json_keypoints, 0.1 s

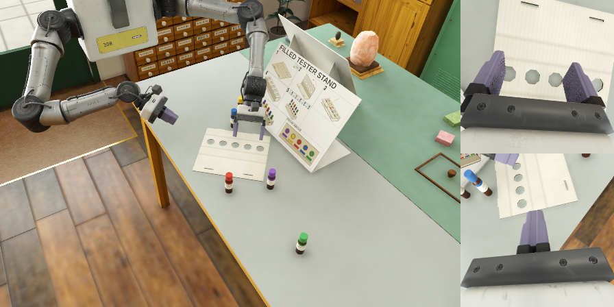R 563 2 135, 63 61 -49, 70 -72 0, 0. L 705 224 70, 53 -46 -71, -66 -75 -1, 84. Base. Camera 1516 -334 986, -60 36 -72, 50 86 1
{"right": {"points": [487.8, -71.6, 193.1, 556.0, 8.7, 134.7, 569.9, -5.6, 134.7]}, "left": {"points": [640.5, 279.7, 154.7, 670.4, 185.2, 69.4, 738.8, 263.6, 70.0]}, "base": [0.0, 0.0, 0.000]}

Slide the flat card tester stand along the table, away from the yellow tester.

{"right": {"points": [487.9, -71.3, 192.7, 556.0, 9.0, 134.3, 570.0, -5.4, 134.3]}, "left": {"points": [640.1, 281.6, 124.0, 670.1, 187.2, 38.7, 738.5, 265.5, 39.5]}, "base": [0.0, 0.2, 0.000]}
